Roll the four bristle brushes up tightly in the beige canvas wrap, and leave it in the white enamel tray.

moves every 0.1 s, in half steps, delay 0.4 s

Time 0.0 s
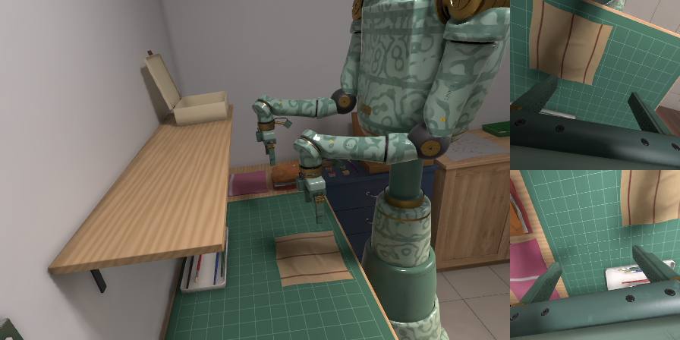C525 R499625543499600500511500401110e571572531 L529635455500600499511499401110e596576429

hold
Le493500482
L500498500e482498456
L500498500e472494441
Le465490436
Le462486436
Le458480440
L501498501e456474445
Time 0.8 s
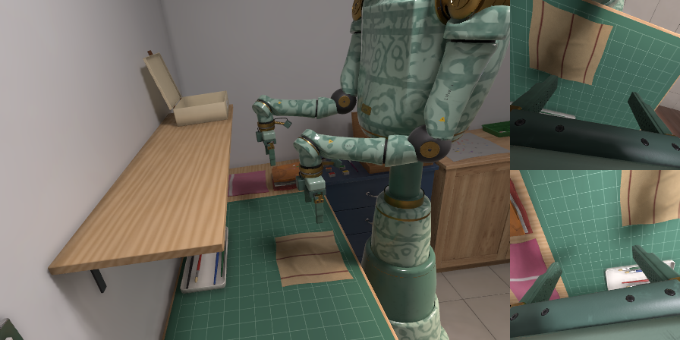C525 R499625543499600500511500401110e571572531 L528635455500600499511499401110e594576425

Le452470449
R503498500500500500460 L500498500501500499460e451468453
R511496506500498500460 L501480496501518499460e461470457
R524494513500492500460 L506452492501542499460
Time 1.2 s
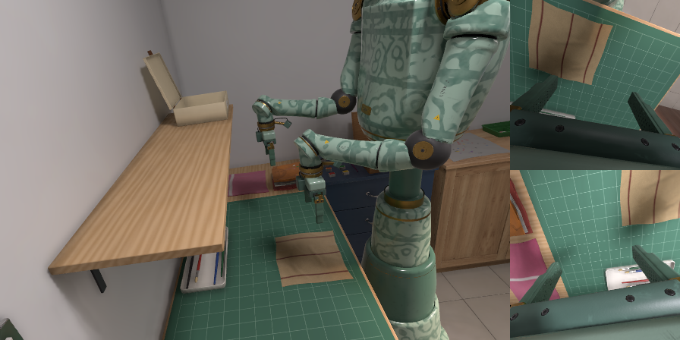C525 R499625543499600500511500401110e571572531 L528635455500600499511499401110e586573411

R535490518500488500468 L507436490501558499460
R545490523500488500500 L507432490501564499500
R551488526500486500500 L507430490501564499500
R549488527499484499500e547512533 L507430490500564500500
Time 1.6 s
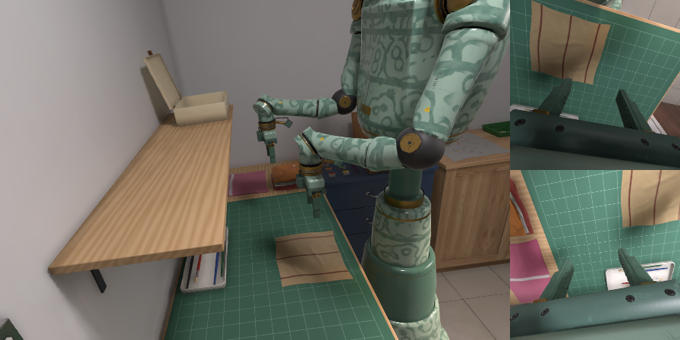C525 R501625543499600500513500401059e572573531 L529632454500600499501499400056e576566401

R549490527500484497500e545510537 L506432489500564500500
R551490528501486499500e547510533 L506432492500564500500e469460469
R552488527500486500500 L507432490500566500500
R552488527499484499500 L507430487499566499500
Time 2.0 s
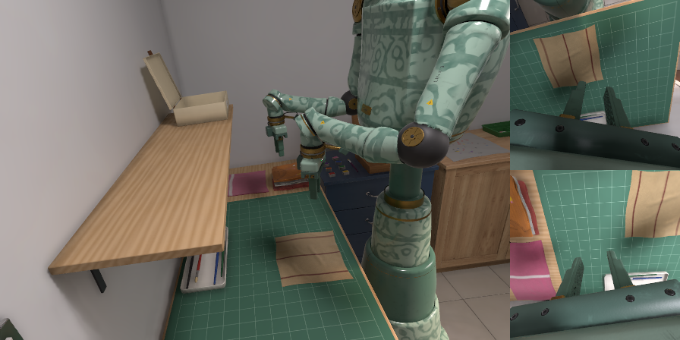C525 R511622548499600500523500403038e581576534 L530617452500600500456500410029e573561393

R548490526499486499500 L506430489499564499500
R544490524499488499500 L506432492501564499500
R537492520501490499500 L506436492501560499500
R528494514501492499500e525498526 L506440492500556500500e483470489
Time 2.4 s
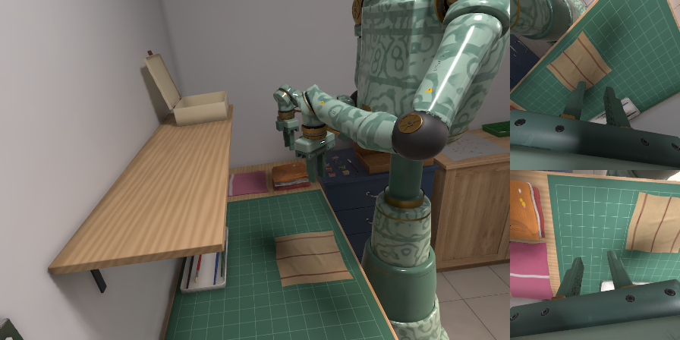C525 R522620554499600500534501406038e592578541 L531602449499600500419499442029e567553386

R517496509499494499500 L504458493500538500500e490482493
R507498504
R501498501500500500500 L500498500499502499500
hold
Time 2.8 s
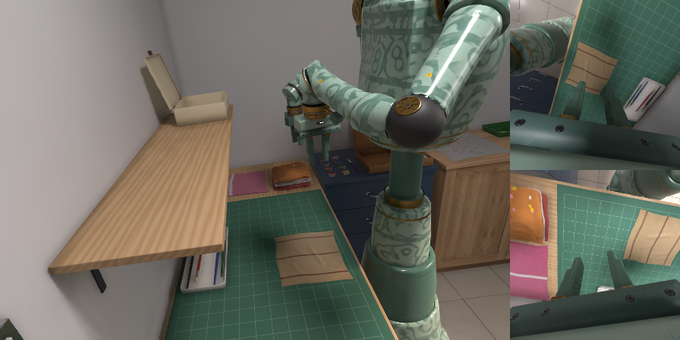C525 R531618559500600500543501410038e601578546 L533588447500600500401500484029e562545381

R500500500
hold
R499502507506496500500
R496502516511488500500
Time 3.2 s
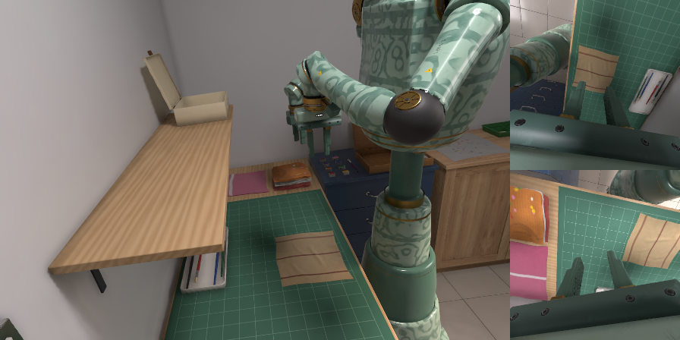C525 R532617560500600500544500410038e603578549 L533584446500600500400500496029e561543380

R490504524516482501500
R487506532523476503500
R482504541531468503500
R476500547537460503500
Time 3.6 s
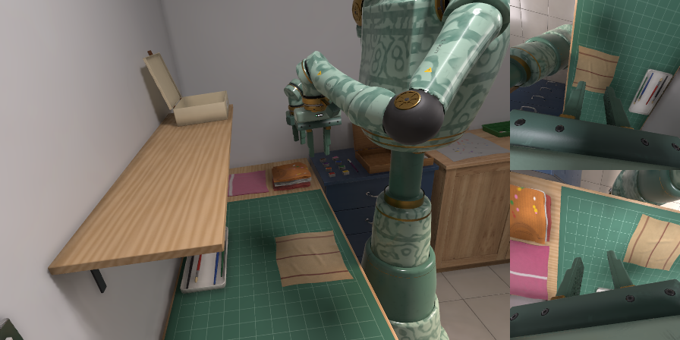C525 R532618561500600503547503412038e603578549 L533584446500600500400500496029e561543381

R470496552541452502500
R462490555548446500500
R450484552554438500500
R442478547558430499500
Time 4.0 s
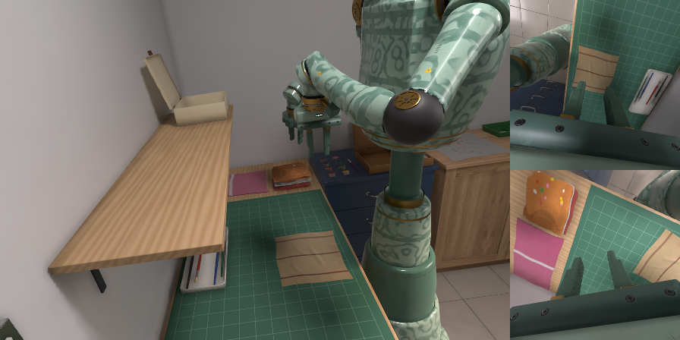C525 R528619569496597522564520426038e602577552 L533584446500600500400500496029e561543381

R435470537564424496500
R428466521568418492500
R422466498574412489500e500486542
R422468473578406487500e504486541
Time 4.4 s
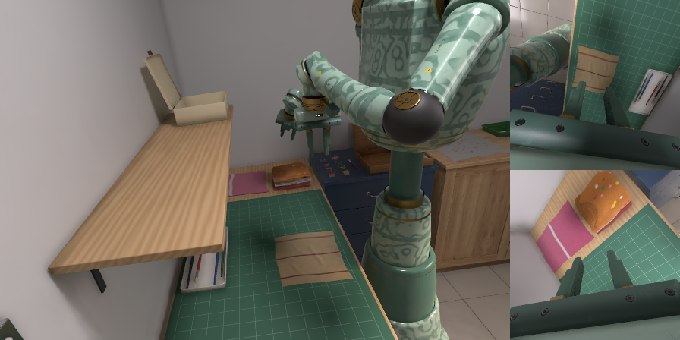C525 R519617580480583552587539471038e602576558 L533584446500600500400500496029e561543381

R431476445582400486500e504482547
R444492418585394483500e503478551
R458506395586390482500e500476551
R473512380586390485500e491474554
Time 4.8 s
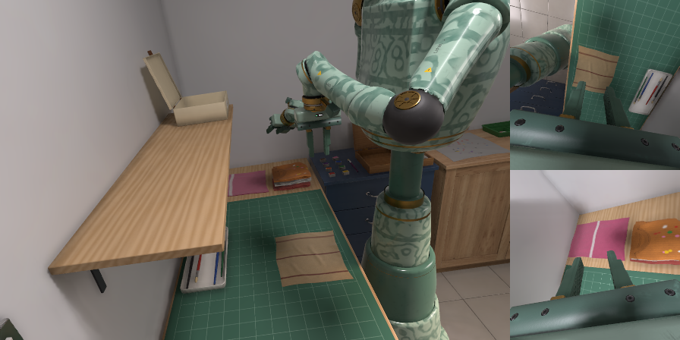C525 R503610583446553565584526548038e601574567 L533584446500600500400500496029e561543381

R479504374582390492500e479468558
R478484378578392502500e463462559
R476460388574396512500e448456561
R483444401571400517500e442450561
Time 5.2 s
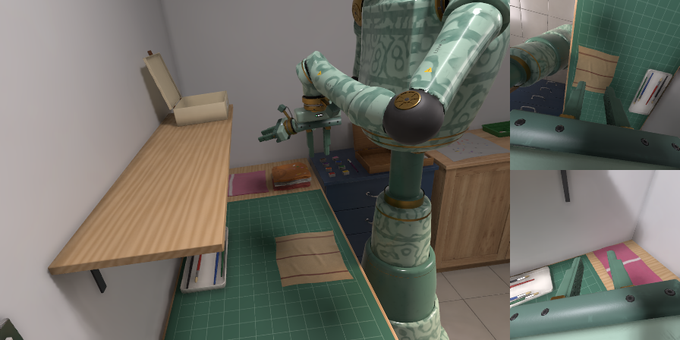C525 R491609564410529532522468592038e602570577 L533585446500600500400500496029e561543381

R499440414569404521500e442442558
R517444429568406526500e445436555
R537448446565408526500e452434551
R552452462561412521500
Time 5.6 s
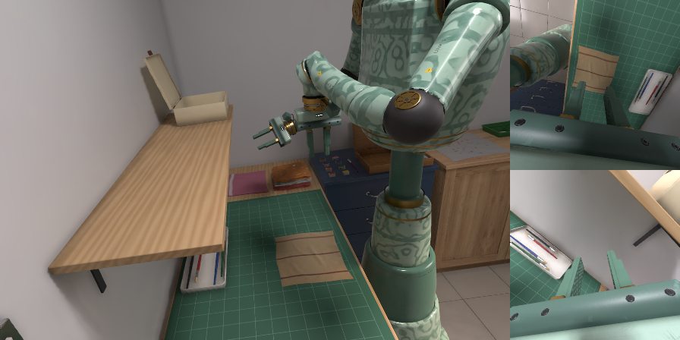C525 R486604538407524472465421550038e594562589 L533585446500600500400500496029e561543381

R565452475557414520500
R575462496557420517500
R578470519557426514500
R573478540555432513500
